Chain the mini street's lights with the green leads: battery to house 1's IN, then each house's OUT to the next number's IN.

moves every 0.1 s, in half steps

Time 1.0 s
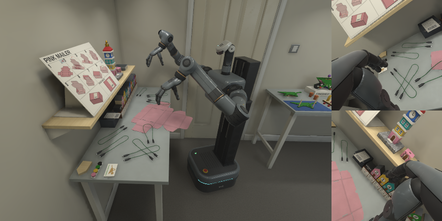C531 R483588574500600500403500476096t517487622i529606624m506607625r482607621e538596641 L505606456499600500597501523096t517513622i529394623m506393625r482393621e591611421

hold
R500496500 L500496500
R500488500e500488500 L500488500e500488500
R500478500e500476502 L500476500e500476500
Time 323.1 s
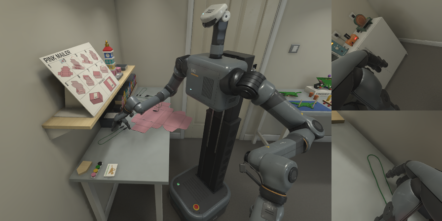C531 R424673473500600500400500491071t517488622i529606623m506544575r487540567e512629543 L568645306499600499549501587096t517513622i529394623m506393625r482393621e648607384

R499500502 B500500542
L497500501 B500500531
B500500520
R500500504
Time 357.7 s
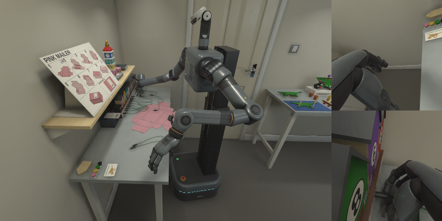C531 R421682672454589506525507597000t514535607i525554611m506545564r486542557e521624616 L497645379499600499581501559096t517513622i529394623m506393625r482393621e604607416

R478496487t507517491i498480484
Rt506517491
hold
Rt507520488i498477481
R485496490t509526482i498472474
R491498493t509527482i498471473
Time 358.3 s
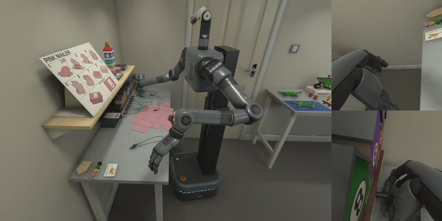C531 R421682672454588506525507597000t513536607i525555611m506545564r486542557e521624616 L497645379499600499581501559096t517513622i529394623m506393625r482393621e604607416

R498498496t509527481
R502500498
R502500498 L498502500
R502500500t507521487i498476481 L496500501
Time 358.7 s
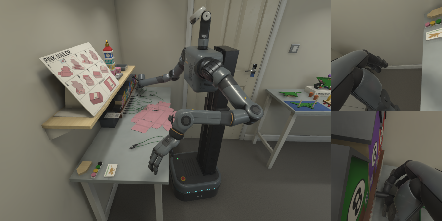C531 R421682672453588506524507597000t514536607i525555611m506545564r486542557e522624617 L498645379499600499581501559096t517513622i529394623m506393625r482393621e605607416

Rt502508496i499491494
R500500498t500499500i500501500 L498502500
R500500500500500500500t500498500 L498502500
R500502500t500497500i500502500
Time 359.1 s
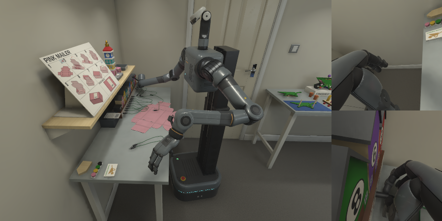C531 R421682672453588505524507597000t513535607i525556612m506545564r486542557e522624617 L497645379499600500581501559096t517513622i529394623m506393625r482393621e604607416

R500502500t500497500i500502500
Rt501494500i501507499m500500502r500499502
Rt503496500i501508498m500499505r500499505
Rt503499500i500504498m500500506r500499505
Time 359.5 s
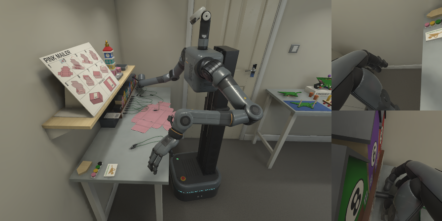C531 R421682672453588505524507597007t514530607i525562610m506544566r487541559e523624617 L497645379499600500581501559096t517513622i529394623m506393625r482393621e604607416

Ri500500499m500500506r500499506
Rt502502500m500500506r500499505
R500496498t501501500r500499504 L502500500
R502490498t501499500
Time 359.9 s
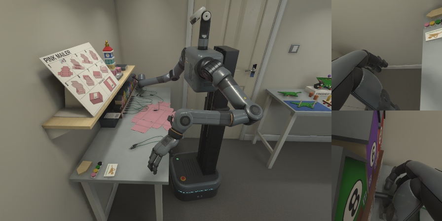C531 R421682672453588505524507597006t517531607i525562609m506544573r487540565e523624617 L497645379499600499581501559096t517513622i529394623m506393625r482393621e604607416

R510480499m500500501r500500501
R518472500t500497500i500502499
R524468499m500500501e535498520
R528470498t500498500i500503500
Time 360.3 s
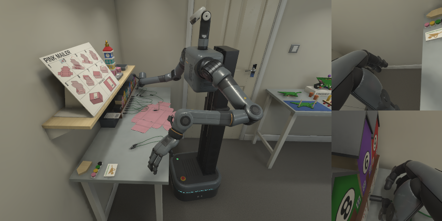C531 R425676671453588506524507597009t517529607i525564608m506544574r487540566e528624619 L497645379499600500581501559096t517513622i529394623m506393625r482393621e604607416

R524476499t500498500
R516482502
R508492501
R502498500
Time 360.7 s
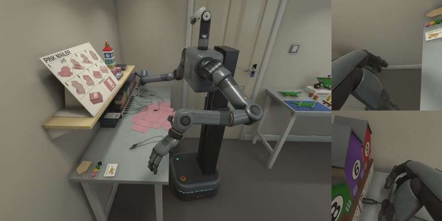C531 R429672671453588506524507597011t517527607i526565609m506544575r487540566e533624621 L497645379499600500581501559096t517513622i529394623m506393625r482393621e604607416

hold
hold
R506502487500496500500
R516502470500494500500
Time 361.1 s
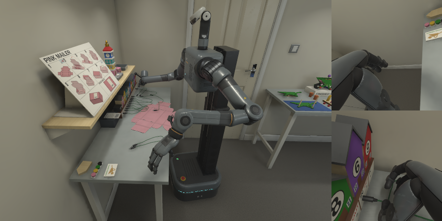C531 R429673669453588505522507597011t517527607i526566609m506544575r487540566e534624621 L497645379499600499581501559096t517513622i529394623m506393625r482393621e604607416

R530504448500490500500
R539502426500484500500
R545506414500482500500e572510495
R547506411500480500500e572506495
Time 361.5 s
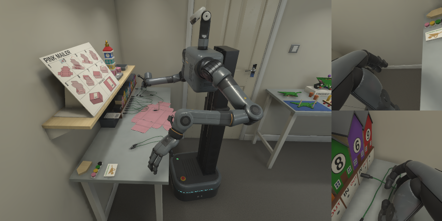C531 R438674653453588500511506599011t517527607i526566609m506544575r487540566e546627620 L497645379499600500581501559096t517513622i529394623m506393625r482393621e604607416

R547508411498480500500e567504491
R545508414498482500500e561504488
R535514429500486500500e547502488
R526518448500488500500e533502490
